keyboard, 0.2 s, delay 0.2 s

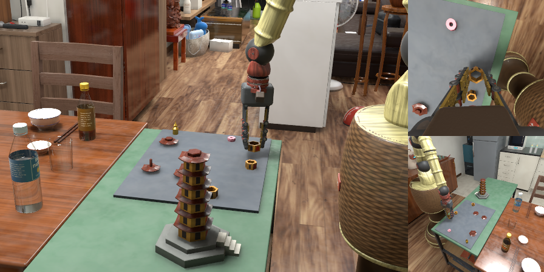R 167 589 1471, 0 100 0, 100 0 4, 36. Base. Camera 649, 1 37 93, 100 -2 0

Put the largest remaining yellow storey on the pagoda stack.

> a14 r21 s39 q4 x8
